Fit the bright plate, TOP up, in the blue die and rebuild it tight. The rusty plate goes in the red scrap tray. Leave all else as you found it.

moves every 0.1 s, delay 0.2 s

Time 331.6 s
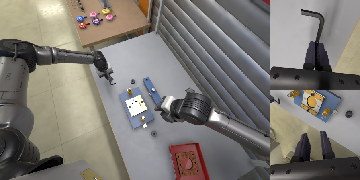C566 R531632285458587526573549453025e617591226 L461684350513599492409509459006e397593320 E533566

R486497519508500512500e495513501 L545466455486485488500
R493498510504500506500 L545466456485485488500
L545466455484486489500e504498503
L544466455484487489500e506498504
L544466456484487490500e510501505
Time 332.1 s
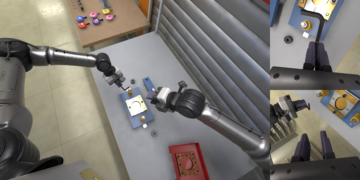C566 R523630296441571538559571461025e613601226 L484666328537590476427513433006e394591320 E533566

L541467459484488491500e511503505
L536471463485490492500e512504505
L527478473488492494500e510504504
L517486482492495496500e508502503
L509493491496498498500e504501502
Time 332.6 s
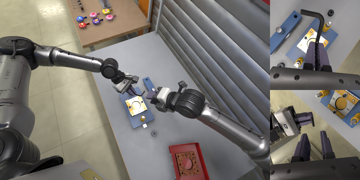C566 R523631296441571538559571461025e613601226 L504650307557574464444503417006e399591322 E533566

hold
hold
hold
R497504502
R493509505
R487515509
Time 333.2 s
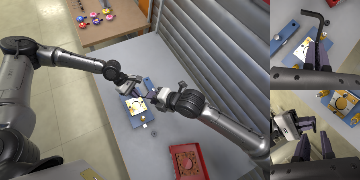C566 R522630296441571538559571461025e613601226 L508647303560571462446500416006e402592323 E533566

R483519512501500500500
R483520511
R485518509
R490513507500500500500
R493509505500500500475
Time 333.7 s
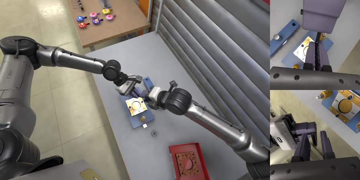C566 R515639301441571539559571462025e607606231 L508647304559571462446500416006e402592323 E533566

R497504503
hold
hold
hold
hold
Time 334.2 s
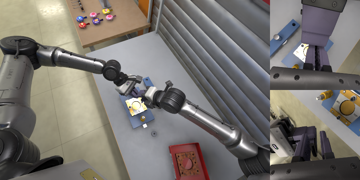C566 R513642303441571539559571462019e604609233 L508647303559571462446500416006e402592323 E533566

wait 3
L500500500500500500518
hold
hold
L499499500
L495494503
L490489507
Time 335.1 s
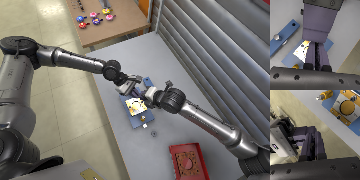C566 R513642303441571539559571462005e604609233 L508647303560571462446500416008e402592323 E533566

L481482513
R499500500500499500500 L473478518
R500503501502496496500 L462480524
R500507502504491491500 L455485529
R500512504506484484500 L451489532
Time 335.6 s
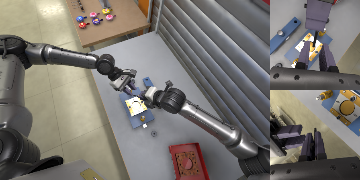C566 R513642302440571538560571462005e604609233 L500641308560571462446500416024e394587320 E533566

R501517505508477478500 L451491532
R502521507509470474500e486474527 L454493530
R502523507508464471500 L461494526
R503524507506461471500 L471496519
R503524507504459472500 L481497512
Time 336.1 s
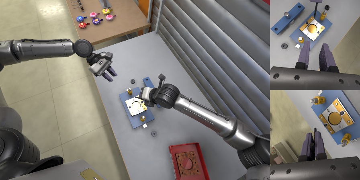C566 R513649305453583530586551495005e600601242 L476634324560571462446500416024e376580308 E533566

R503524507502457474500 L491499505
R503523507499456476500 L497500502
R502521506497460479500e465492522
R502517505496465483500e470493517
R501512504496474489500e475497513
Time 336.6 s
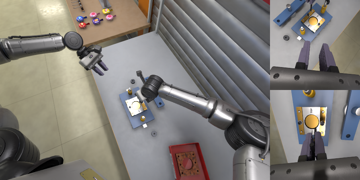C566 R514662308483598510577507563005e584592256 L467633330560571462446500416024e372578305 E533566

R501508503496483493500
R501504501498492496500
hold
hold
hold
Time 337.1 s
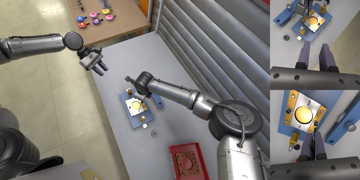C566 R515668310500600500546500589005e573591262 L467633330560571462446500416024e373579305 E533566

R499504500504500498500
R498509498509500496500
R497512496511500494500
R498511496510500495500
R498508498507500497500
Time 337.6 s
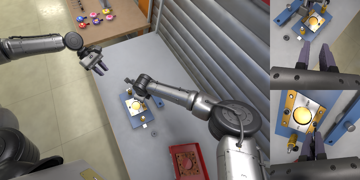C566 R515670310503600506545493589005e573591262 L467633330560571462446500416024e373579305 E533566

R500506500
R500504500
R500503500
R499502499
R499502498
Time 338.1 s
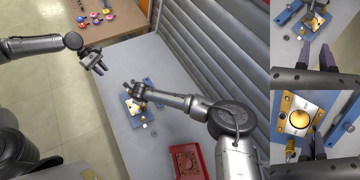C566 R514674309508598516545482587005e572592262 L467633330560571462446500416024e373579305 E533566

R498502497
R498502497499500500500
R499501498496500502500
R500501501492500504500
R501501503491500505500
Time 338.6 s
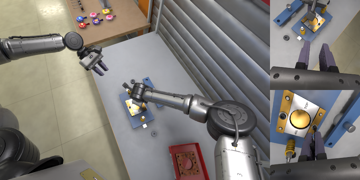C566 R514675308509598517545481587005e572592262 L467633330560571462446500416024e373579305 E533566

R501501503491500505500
R501501503493499504500
R501502503494500504500
hold
hold
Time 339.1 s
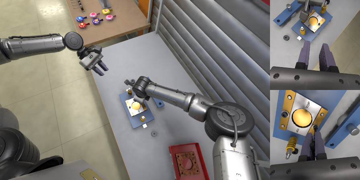C566 R515674310502600503545497589005e571594262 L467633330560571462446500416024e373579305 E533566

hold
R500503500500506500500
R500503501500513500500e498500501
R500504501500517500500
R500504501501518500500
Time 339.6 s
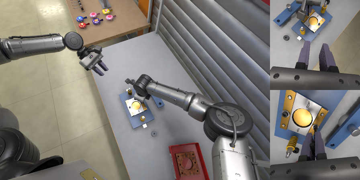C566 R515674311500600500548500588005e571595262 L467633330560571462446500416024e373579305 E533566

R500503500501517500500
R501503500501517501500
R501503501500517501500
R501503501500518500500
R500502501500517500500
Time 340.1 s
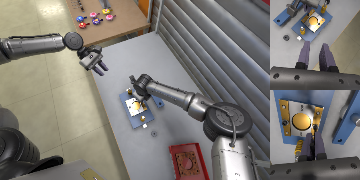C566 R515674311501600500572500569005e571595262 L467633330560571462446500416024e373579305 E533566

R500500500500517500500
R501500500500517500500e501499500
R501500500500517500500
R500500500500513500500
R500500500500510500500
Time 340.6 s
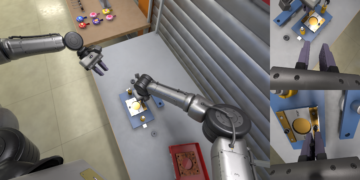C566 R516675311500600500589500545005e571597261 L467633330560571462446500416024e373579305 E533566

R500500500500499500500
hold
hold
hold
hold
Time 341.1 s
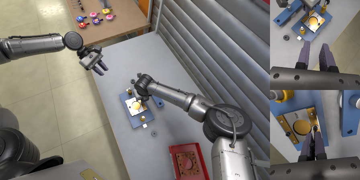C566 R516675311500600500593499537006e572597261 L467633330560571462446500416024e373578305 E533566

R500500500500508500500
R501500500500515500500
R501500500500519500500
R501500500500520500500
R501500500500514500500
R500500500
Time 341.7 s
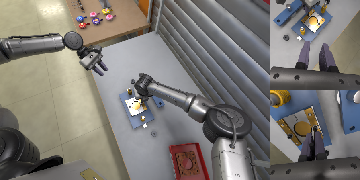C566 R516675311501600500598499522006e572597261 L467633330560571462446500416024e373578305 E533566

hold
hold
R499500500499494500500
R499500500499487500500e498496502
R499499500500489500500
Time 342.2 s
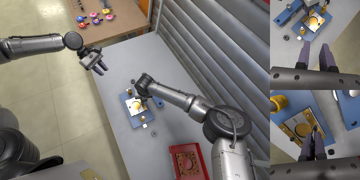C566 R516675311501600500599499512006e572598261 L467633330560571462446500416024e373578305 E533566

R500497500
R500493500
R500490500
R499487500500499500500
R498485499500496500500
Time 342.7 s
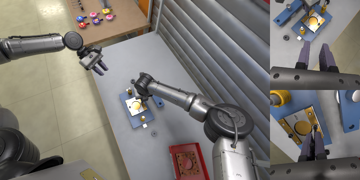C566 R516673311501600500597499524005e572596261 L467633330560571462446500416024e373578305 E533566

R492485496500488500500
R484489492499478500500
R474495488499465500500e488494506
R468501485500455500500e483496507
R466504483500452500500e481498507
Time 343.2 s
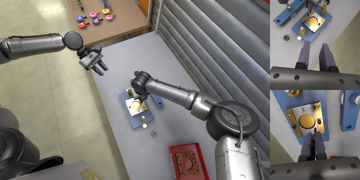C566 R511666309501600500589500546005e572592262 L467633330560571462446500416024e372578305 E533566

R468504484499455500500e481500506
R476503488499466500500e484499505
R484502492500477501500
R493501497500489501500
R498500499500496500500
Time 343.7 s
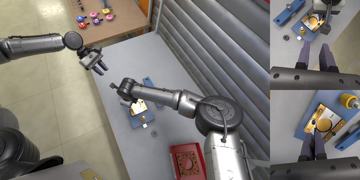C566 R497668302501600500535500594005e563591265 L467633330560571462446500416024e373579305 E533566

R500500500
hold
R500501500501500500500
R499504499505500499500
R499508497509500498500
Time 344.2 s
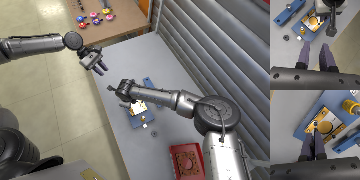C566 R495668301500600500529500596005e562591266 L467633330560571462446500416024e373578305 E533566

R499511496511500497500
R499511496511500497500
R499509497507500498500
R499506499503500499500e500509498
R500504500e501512497
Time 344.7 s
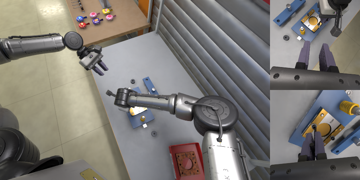C566 R495672300504599515528485595005e562591266 L467633330560571462446500416024e373578305 E533566

R501503500e503512496
R500503499
R500503498
R499503497
hold
